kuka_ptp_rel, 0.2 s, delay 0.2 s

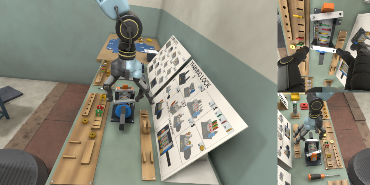R joints 3 38 0 103 3 37 0, 735 -33 116, 4 2 -100, 99 -11 4, 89, tips 0 -61 177, 30 109 169, 0 51 178, -30 108 169. Torso joints 517. Camera 637 -550 487, 24 80 -54, 97 -21 12

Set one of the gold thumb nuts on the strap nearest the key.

PTP_REL {A1 3.76, A2 -0.92, A3 4.78, A4 -0.14, A5 -4.12, A6 2.15, A7 -15.65}
GRIP(50.5)
SET_thumb({thumb_x 0.0, thumb_y 4.2, thumb_z 0.0})
SET_index({index_x 0.0, index_y -5.1, index_z 2.6})
SET_middle({middle_x 0.0, middle_y -2.4, middle_z -0.5})
SET_ring({ring_x 0.0, ring_y -5.2, ring_z 2.4})
